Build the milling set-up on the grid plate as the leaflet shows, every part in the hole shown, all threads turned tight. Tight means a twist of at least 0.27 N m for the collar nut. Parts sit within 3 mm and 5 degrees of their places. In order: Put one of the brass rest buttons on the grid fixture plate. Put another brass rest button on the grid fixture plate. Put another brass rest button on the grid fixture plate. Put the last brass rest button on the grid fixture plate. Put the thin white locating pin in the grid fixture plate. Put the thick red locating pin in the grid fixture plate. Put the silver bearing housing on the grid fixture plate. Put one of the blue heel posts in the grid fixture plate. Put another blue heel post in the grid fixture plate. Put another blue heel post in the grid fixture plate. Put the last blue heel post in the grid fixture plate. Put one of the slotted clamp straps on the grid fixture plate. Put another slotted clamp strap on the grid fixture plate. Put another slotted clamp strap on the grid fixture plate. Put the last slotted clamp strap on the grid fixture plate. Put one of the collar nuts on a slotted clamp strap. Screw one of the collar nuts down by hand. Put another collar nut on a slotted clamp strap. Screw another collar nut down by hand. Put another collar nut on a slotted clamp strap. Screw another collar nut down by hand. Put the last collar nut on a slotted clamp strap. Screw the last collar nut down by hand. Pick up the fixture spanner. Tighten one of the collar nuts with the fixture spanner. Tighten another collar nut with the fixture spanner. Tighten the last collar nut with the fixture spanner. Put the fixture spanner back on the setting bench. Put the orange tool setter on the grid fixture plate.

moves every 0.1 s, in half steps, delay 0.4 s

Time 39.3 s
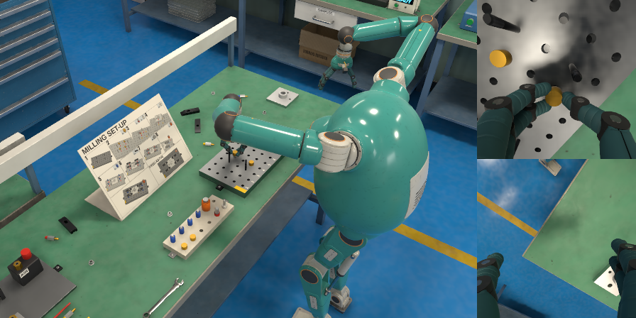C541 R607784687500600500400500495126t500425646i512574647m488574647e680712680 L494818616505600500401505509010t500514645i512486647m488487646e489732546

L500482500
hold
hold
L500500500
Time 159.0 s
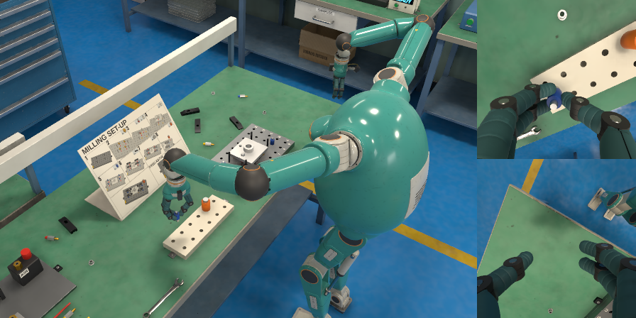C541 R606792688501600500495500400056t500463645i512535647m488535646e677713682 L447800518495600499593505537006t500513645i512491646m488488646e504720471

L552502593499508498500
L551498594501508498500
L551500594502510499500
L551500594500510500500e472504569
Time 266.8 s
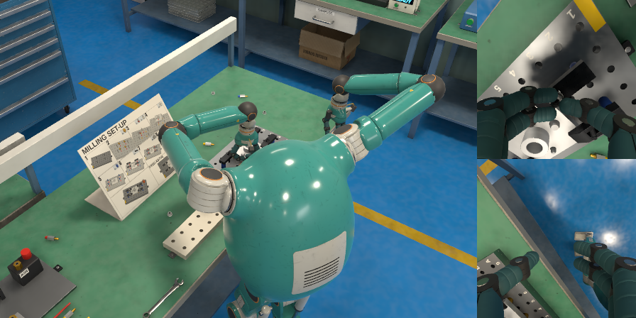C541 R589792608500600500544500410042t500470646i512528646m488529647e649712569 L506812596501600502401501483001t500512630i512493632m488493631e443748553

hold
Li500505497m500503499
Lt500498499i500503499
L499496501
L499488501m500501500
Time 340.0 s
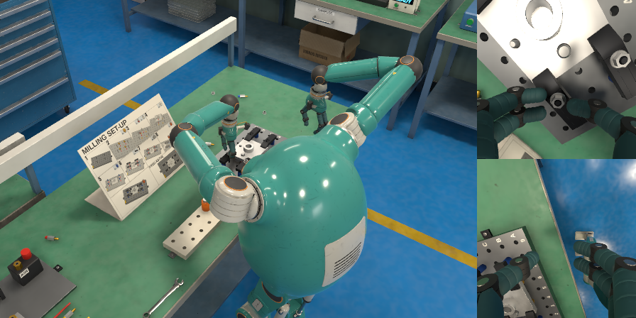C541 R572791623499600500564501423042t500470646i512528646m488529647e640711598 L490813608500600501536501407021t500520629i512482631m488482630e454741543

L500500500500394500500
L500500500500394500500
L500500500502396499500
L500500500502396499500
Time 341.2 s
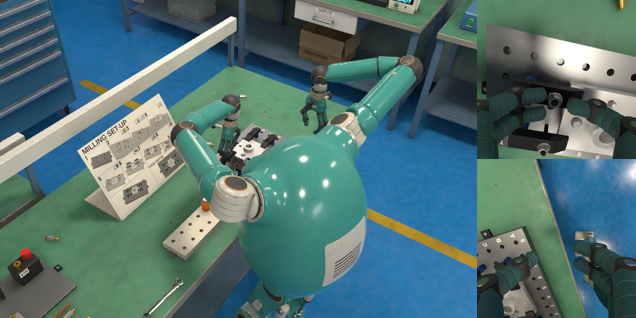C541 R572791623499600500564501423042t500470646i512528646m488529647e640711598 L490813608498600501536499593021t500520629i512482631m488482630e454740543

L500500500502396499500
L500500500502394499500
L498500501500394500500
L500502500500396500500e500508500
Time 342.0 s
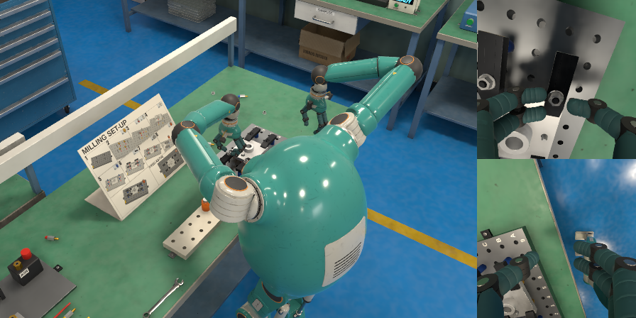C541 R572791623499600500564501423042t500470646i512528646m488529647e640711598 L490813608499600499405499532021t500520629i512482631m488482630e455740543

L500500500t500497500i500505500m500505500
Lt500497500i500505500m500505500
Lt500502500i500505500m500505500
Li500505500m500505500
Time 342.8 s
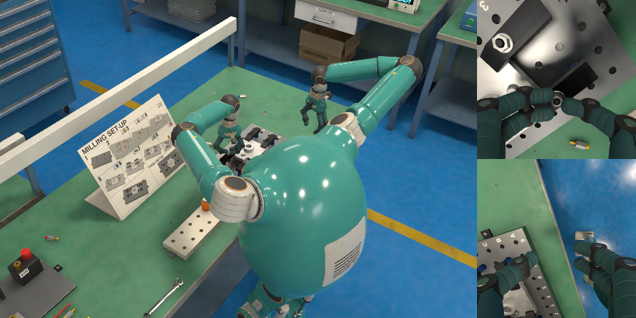C541 R572791623499600500564501423042t500470646i512528646m488529647e640711598 L490813608500600500402500481007t500514630i512490631m488491631e455741543

Lt500497499i500503499m500501500
Li500504498
hold
Lt500498500m500501500
Lt500497499i500505498m500502499
Lt500496499
L501502502500516500500t500495498i500506497m500502499
L501502502500558500500i500507496m500502499
L501502502498592501500
L503502501498604501500t500494497i500508495m500502499
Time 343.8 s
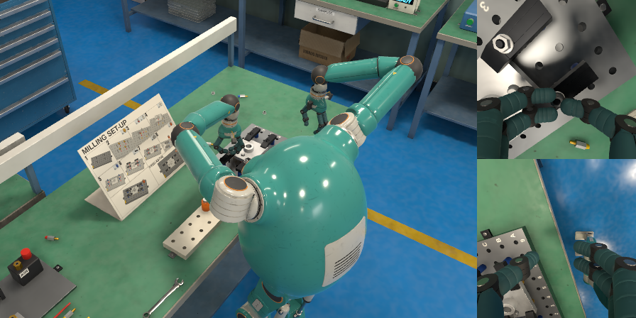C541 R572791622499600500564501423042t500470646i512528646m488529647e640711598 L490813608500600500402500481003t500513629i512491631m488495629e455741543

L503502501498606501500t500494498i500508496
L502502499498608501500
L502502499498608501500
L502502499498606501500
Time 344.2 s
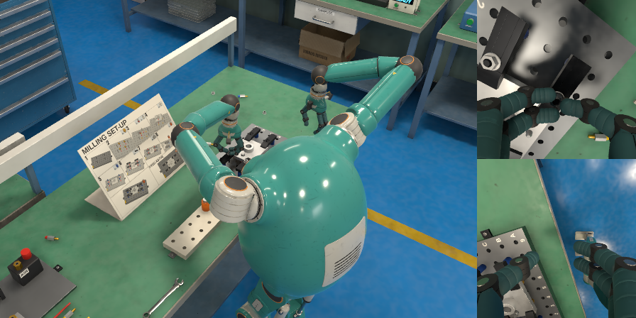C541 R572791622499600500564501423042t500470646i512528646m488529647e640711598 L490813608499600500402499520001t500512629i512491631m488497628e455741543

L502502499498606501500
L502502499498606501500i500509495
L501502497498606501500
L501502497498606501500
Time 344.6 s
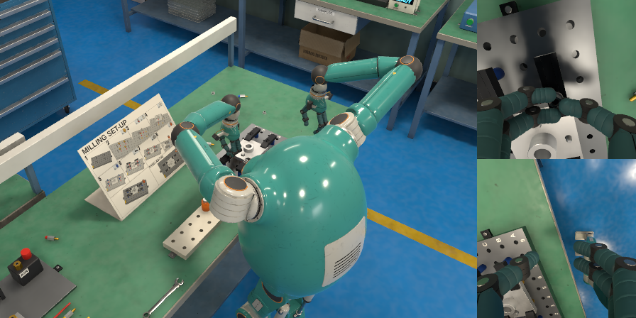C541 R572791623499600500564501423042t500470646i512528646m488529647e640711598 L490813608498600500446499584000t500511629i512491631m488498628e455741543

L499502498498606501500
L499502498497606499500
L497502499498606501500
L497502499500604500500
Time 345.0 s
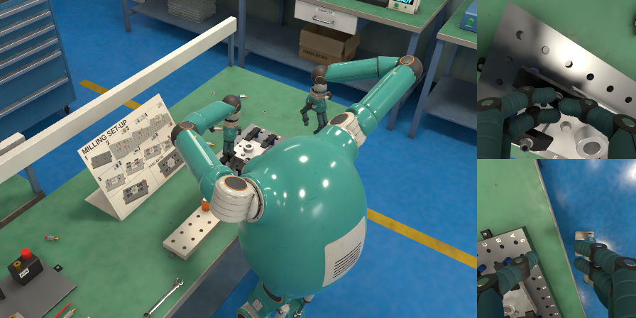C541 R572791623499600500564501423042t500470646i512528646m488529647e640711598 L490813608497600501524499597000t500511629i512491631m488498628e454740543

L497502499498604501500
L496502500498604501500
L496502500498606501500
L497502502498606501500
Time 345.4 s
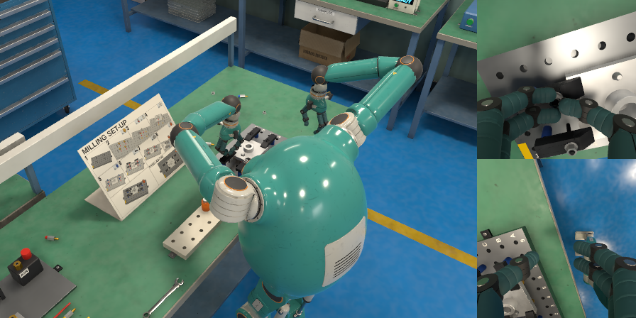C541 R572791623499600500564501423042t500470646i512528646m488529647e640711598 L490813608498600502587501549000t500511629i512491631m488498628e454740543

L495502503498604501500
L495502503498604501500
L496502505498606501500
L498502504498606501500
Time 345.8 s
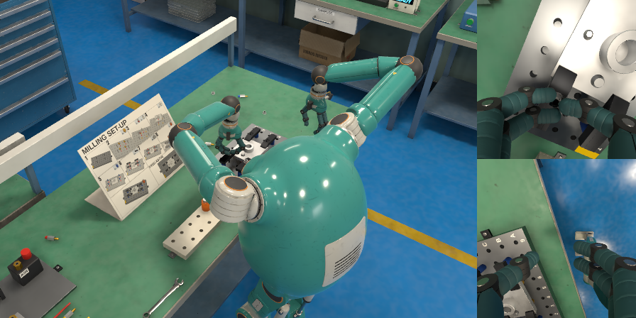C541 R572791622499600500564501423042t500470646i512528646m488529647e640711598 L490813607499600502596501472000t500511629i512492631m488498628e453741542

L498502504500604500500
L499502505500604500500
L499502505498588501500
L499502505498548501500
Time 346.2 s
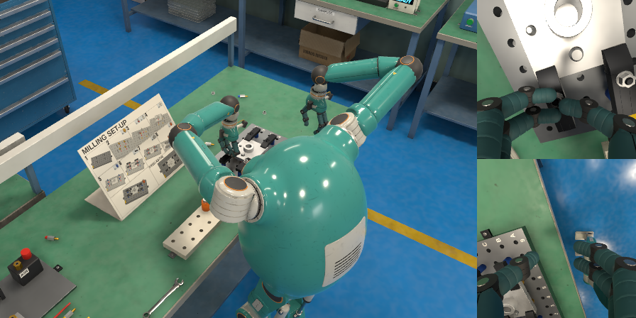C541 R572791622499600500564501423042t500470646i512528646m488529647e640711598 L490813607500600501546501411000t500511629i512492631m488498628e453741542

hold
Lt500496498i500508494
hold
R498490501504500502500 L500500500500500500500
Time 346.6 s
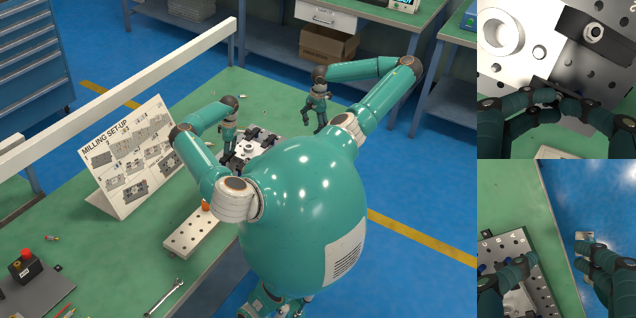C541 R572791622499600500564501423042t500470646i512528646m488529647e640711598 L489813607501600501473501404000t500512629i512492631m488498628e453741543

hold
hold
R500502500 Lt500495499i500508495
Lt500494497i500505499m500501501
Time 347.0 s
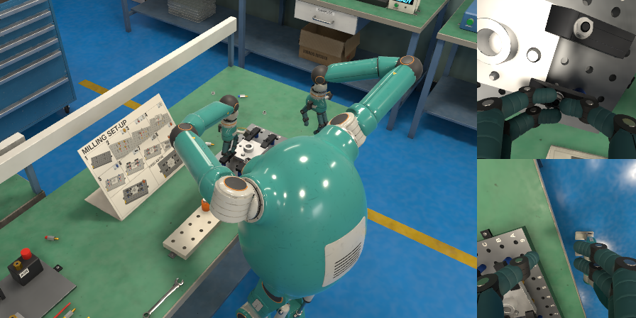C541 R572791622499600500564501423042t500470646i512528646m488529647e640711598 L489813607501600500467500406000t500512629i512492631m488498628e454741543

Lt500494497
Lm500502500
Lm500501500
Lt500498498i500496501m500496501
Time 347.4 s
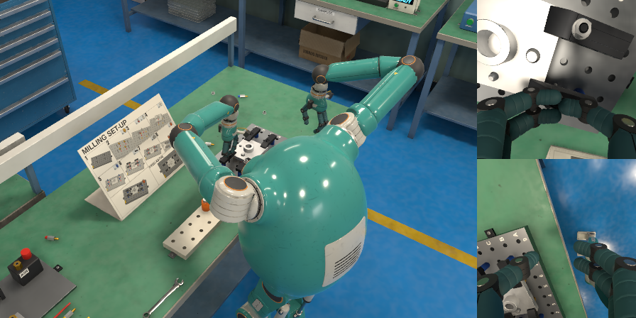C541 R571790623498600502564503423042t500470646i512528646m488529647e640710597 L490813607501600500466500406000t500511629i512498626m488498628e453741543

Lt500506501i500489502m500489502
Lt500510500i500487502m500487502
Lt500510501i500487502m500487502
Lt500505500i500486502m500490501
Li500492502m500494501
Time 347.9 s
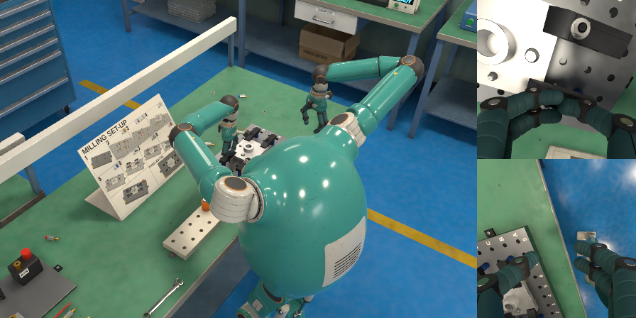C541 R571790622498600502564503423042t500470646i512528646m488529647e640710597 L489813607501600500466500406000t500510629i512498628m488498628e453741542

Li500497501
hold
hold
L499494503500490500500
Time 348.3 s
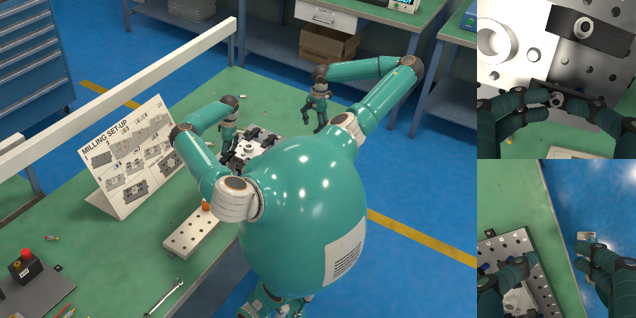C541 R571790623498600502564503423042t500470646i512528646m488529647e640710597 L489813607501600500467500406019t500519629i512482630m488483630e453741543

L499492503502452499500
L501498502502416499500
L501502502502404499500
L501502502500402500500
L500500500500400500500
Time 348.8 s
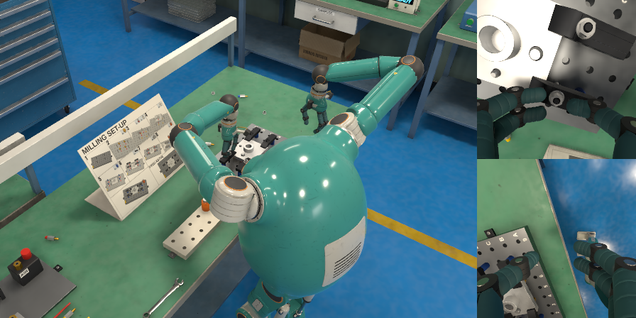C541 R571790623498600502564503423042t500470646i512528646m488529647e640710597 L489812608501600500475501403021t500520629i512481631m488482631e454741543

L500500500502400499500
L498500501502400499500
L498500501500402500500
L500500500500402500500
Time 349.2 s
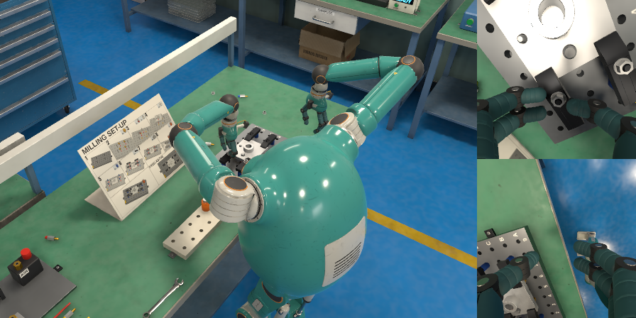C541 R571790623498600502564503423042t500470646i512528646m488529647e640710597 L490812608501600501546501411021t500520629i512481631m488482631e453741543

L502500499500400500500
L500500500502400499500
L500500500503400501500
L500500500500400500500
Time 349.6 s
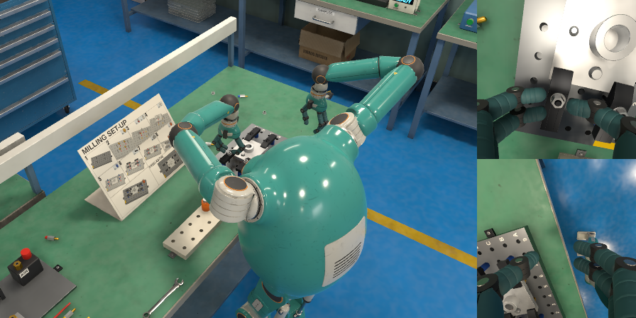C541 R571790623498600502564503423042t500470646i512528646m488529647e640710597 L489812608500600502594501467021t500520629i512481631m488482631e453740543

L501500502500402500500
L500500500502402499500
L502500499502400499500
L500500500500400500500
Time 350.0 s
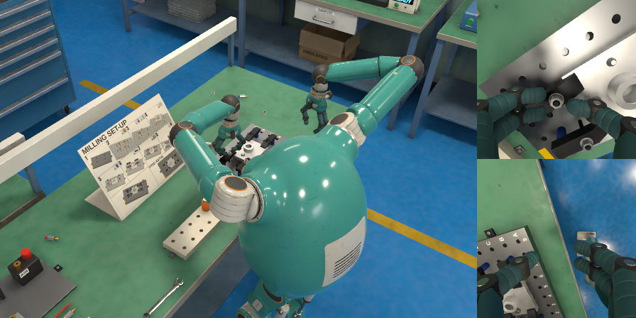C541 R571790623498600502564503423042t500470646i512528646m488529647e640710597 L490812608498600502591500542021t500520629i512481631m488482631e454740543

L500500500500402500500
L500502500502402499500
L500502500502400499500
L500502500500400500500
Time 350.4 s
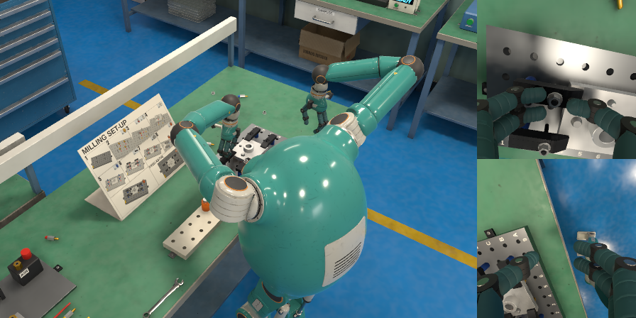C541 R571790623498600502564503423042t500470646i512528646m488529647e640710597 L490812608498600501537500593021t500520629i512481631m488482631e454739543

L500502500500410500500t500494500i500505500m500505500
L500502500500446500500
Li500505500m500505500
Lt500497500i500505500m500505500
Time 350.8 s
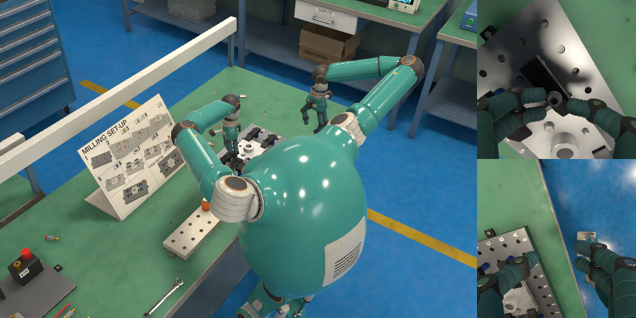C541 R571790623498600502564503423042t500470646i512528646m488529647e640710597 L490813608498600500463499593021t500520629i512481631m488482631e455739543

Lt500498500i500505500m500505500
Lt500497500i500505500m500505500
Lt500497500i500505500m500505500
Lt500496500i500506500m500505500
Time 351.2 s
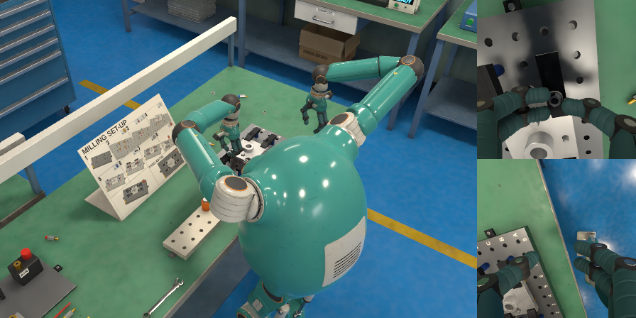C541 R571790623498600502564503423042t500470646i512528646m488529647e640710597 L490813608498600499434499575010t500514629i512486631m488487631e455739544

Lt500501500i500503499m500502500
Lt500499499i500502498m500501499
Lt500498498i500503497
Lt500496498i500504497m500502499
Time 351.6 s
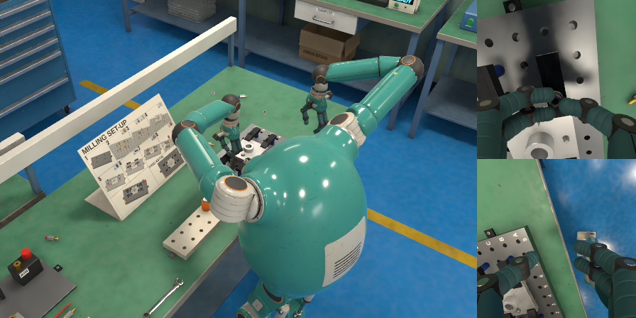C541 R571790623498600502564503423042t500470646i512528646m488529647e640710597 L490813608498600499435499576002t500511630i512490632m488492631e455739544

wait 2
L501500502500504500500i500505497
L501502502500520500500t500496498i500506497m500502499
L503504501500540500500t500495498
L503506501500556500500t500495497i500507496
L503506501500568500500m500502499
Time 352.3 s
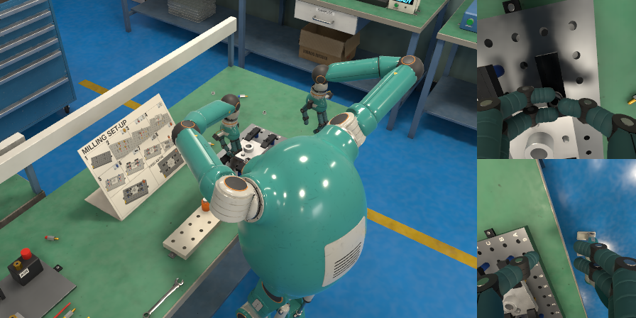C541 R571790623498600502564503423042t500470646i512528646m488529647e640710597 L489813608498600500435499576000t500510629i512490632m488495630e455739544

L503504501498580501500t500495497
L502504499498586501500
L502504499498590501500
L502504499498588501500
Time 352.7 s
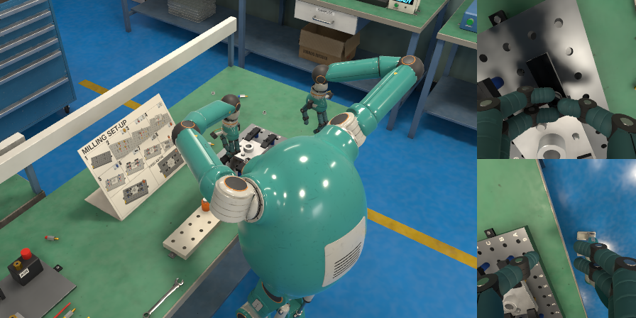C541 R571790623498600502564503423042t500470646i512528646m488529647e640710597 L489813608498600500457499590000t500510629i512490632m488496629e455740544

L502504499500582500500
L500504500500572500500
L500504500498560501500
L499504498498552501500
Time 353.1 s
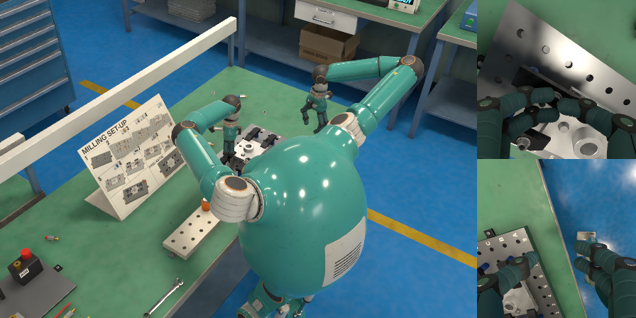C541 R572790623498600502564503423042t500470646i512528646m488529647e640710597 L490813608498600501519500598000t500510629i512490631m488496629e455740544

L499504498500550500500
L500504500500548500500
L498504501498548501500
L498504501498548501500
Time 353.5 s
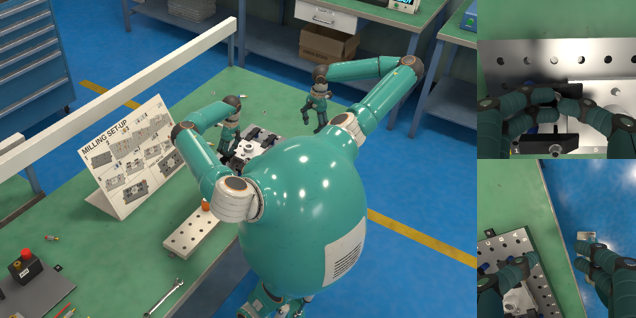C541 R571790622498600502564503423042t500470646i512528646m488529647e640710597 L490813608498600502567500574000t500510629i512490631m488496629e455740543

L498504501500548500500
L498504501500548500500
L498504501498548501500
L498504501498546501500
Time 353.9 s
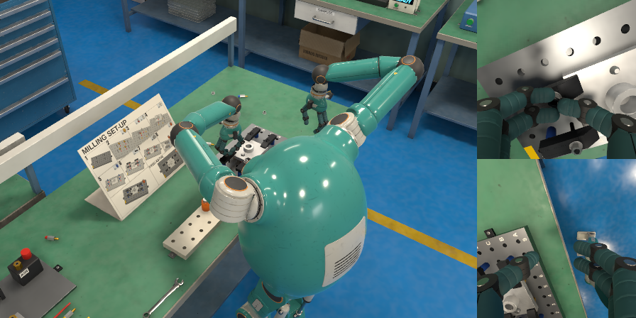C541 R571790622498600502564503423042t500470646i512528646m488529647e640710597 L490813608498600502589500545000t500510629i512490631m488496629e454740543

L498504501500546500500
L498504501500548500500
L498504501500548500500
L497502502498548501500
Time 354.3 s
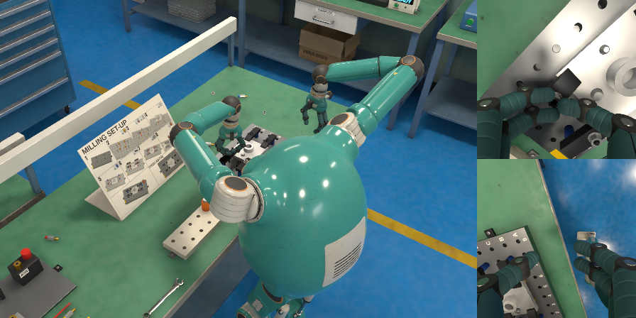C541 R571790622498600502564503423042t500470646i512528646m488529647e640710597 L490813607499600502599501511000t500510629i512490631m488496629e454740543

L497504502498548501500
L497504502500548500500
L497504502500548500500
L498504504500544500500
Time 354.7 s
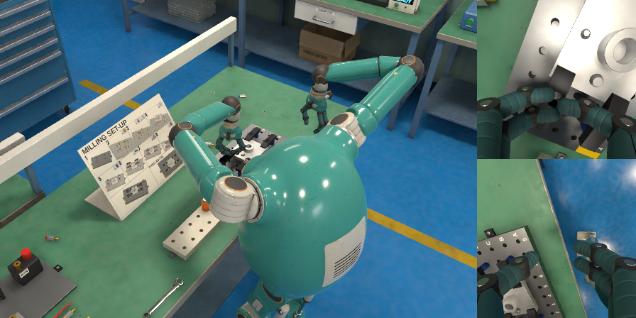C541 R571790622498600502564503423042t500470646i512528646m488529647e640710597 L490813607499600503597501475000t500510629i512490631m488496629e453740542

L500500500500490500500i500508495m500500501
hold
hold
hold
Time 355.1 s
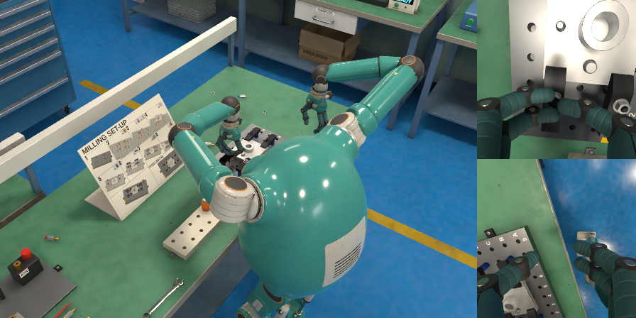C541 R572790622498600502564503423042t500470646i512528646m488529647e640710597 L490813607500600502582501443000t500510629i512490631m488497629e453740542

hold
Lt500496498i500505497
Lt500499499i500502499
Lt500501500i500499500m500499500
Lt500503500i500497500m500497500
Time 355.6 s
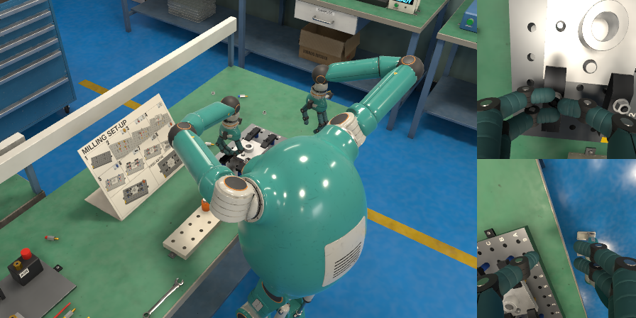C541 R571790623498600502564503423042t500470646i512528646m488529647e640710597 L490813607500600502584502446000t500510629i512490632m488497629e453740542

Lt500504500i500496500m500496500
Lt500505500i500495500m500493500
Lt500512501i500488499m500484500
Li500490499m500483500
Lm500485501
Lm500494502
Lm500499501
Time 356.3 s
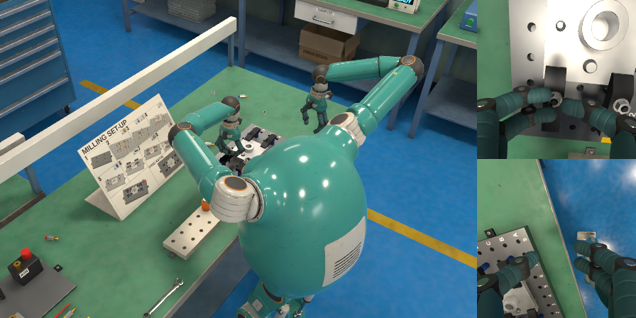C541 R571790623498600502564503423042t500470646i512528646m488529647e640710597 L490813607500600502584501446009t500515629i512486632m488492629e453740542

hold
hold
hold
hold
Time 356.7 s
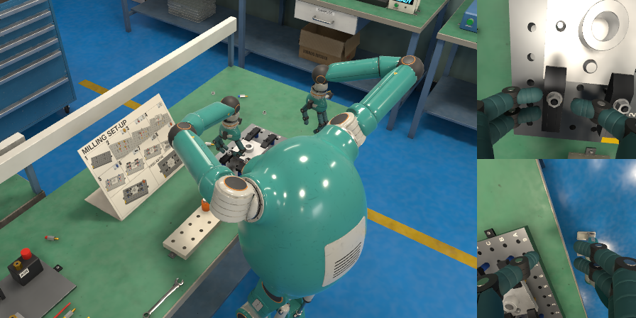C541 R571790623498600502564503423042t500470646i512528646m488529647e640710597 L490813607500600502584501446030t500524630i512477631m488476631e453740542

hold
L499496503
L499488503
L498482501501500502500
L498484501
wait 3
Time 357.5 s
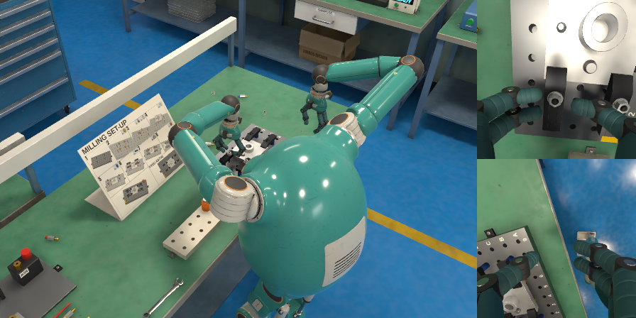C541 R571790623498600502564503423042t500470646i512528646m488529647e640710597 L490812607500600502584501446030t500524630i512477631m488477631e453740542

L499476494
L493454483
L472460456
L454480427
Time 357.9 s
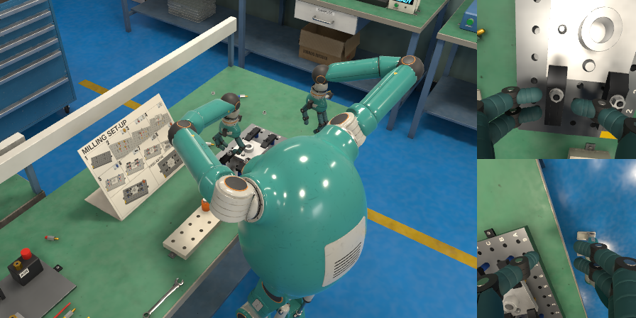C541 R571790623498600502564503423042t500470646i512528646m488529647e640710597 L490810608499600503584502446030t500524630i512477631m488477631e453738542

L445490414
L444492413
L445494411
L445492412
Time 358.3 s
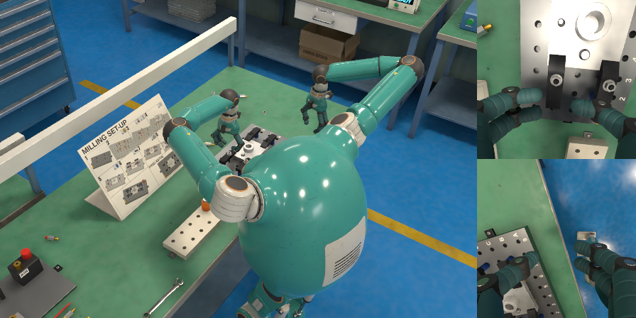C541 R572790623498600502564503423042t500470646i512528646m488529647e640710597 L487803603499600503584503446030t500524630i512477631m488477631e447734539

L445492412497500499500
L444494413
L445492414
L446492413497500499500
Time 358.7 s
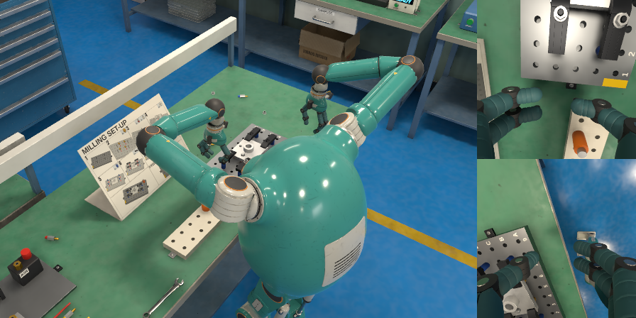C541 R571790623498600502564503423042t500470646i512528646m488529647e640710597 L475801584499600504584503446030t500524630i512477631m488477631e429731523

L446492413
L446494413e476480400
L446492413497500499500
L446492413
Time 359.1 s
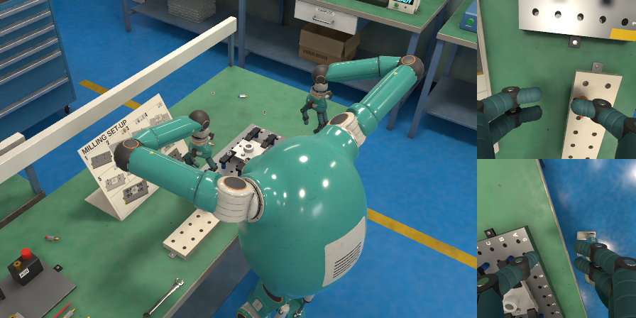C541 R571790623498600502564503423042t500470646i512528646m488529647e640710597 L463799564499600503584502446030t500524630i512477631m488477631e417728504

L446492413
L445492414
L446492413497500499500
L446492413
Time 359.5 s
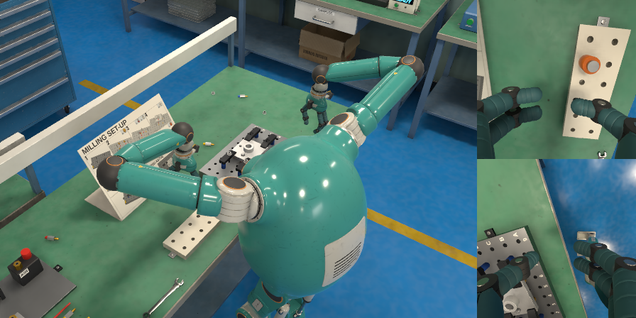C541 R571790623498600502564503423042t500470646i512528646m488529647e640710597 L450797545500600502584502446030t500524630i512477631m488477631e412724481

L446492413
L446492413
L446492413
L447492418
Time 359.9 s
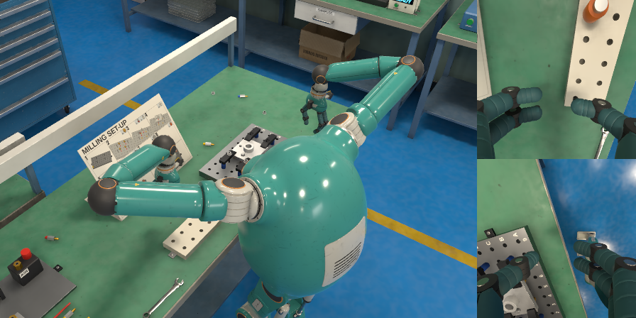C541 R571790623498600502564503423042t500470646i512528646m488529647e640710597 L438795525500600502584501446030t500524630i512477631m488477631e413721455

L456494429497500499500
L467494448
L482496473
L493500492
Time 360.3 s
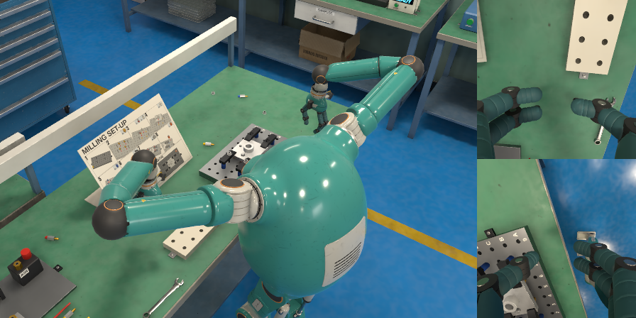C541 R571790623498600502564503423042t500470646i512528646m488529647e640710597 L426794506500600501584501446030t500524630i512477631m488477631e423716433

hold
L500500500
B500500501
B502496510
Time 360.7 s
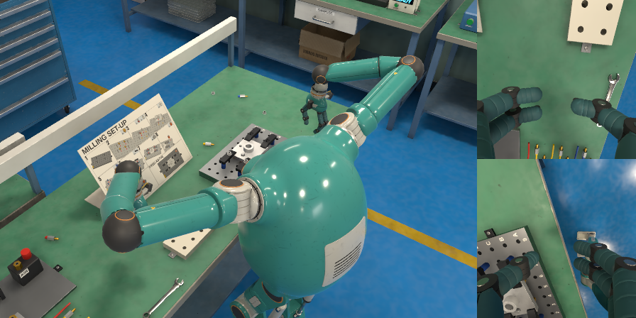C541 R571790623498600502564503423042t500470646i512528646m488529647e640710597 L419792494500600500584500446030t500524630i512477631m488477631e431712423

B506490527
B509484545
B512480556
B513478558
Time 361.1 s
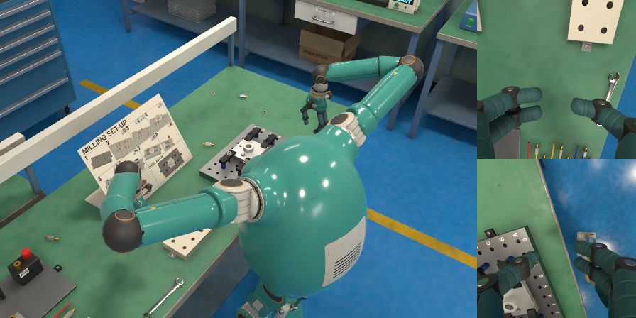C541 R571790623498600502564503423042t500470646i512528646m488529647e640710597 L418792494500600500584500446030t500524630i512477631m488477631e431712423

B512480554
B509485543
B505491526
hold
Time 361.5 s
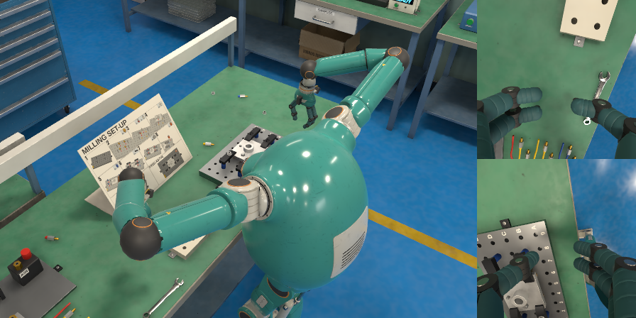C541 R559790632498600502573503432042t500470646i512528646m488529647e630710615 L423792486500600500590500457030t500524630i512477631m488477631e444712417

hold
hold
hold
hold
